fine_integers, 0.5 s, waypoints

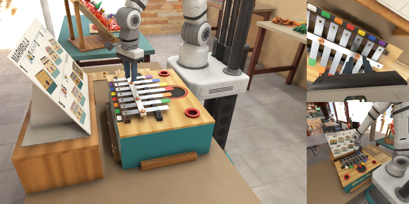R 421 171 206, 0 0 -100, 46 -89 0, 28. Base. Camera 593 983 609, -27 -80 -53, -95 31 1
42123,17071,20641,-30501,-7502,-24,2790,0,0,0

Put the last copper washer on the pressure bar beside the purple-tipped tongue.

47743,8372,24358,-30509,-7500,-70,2790,-15,6,0
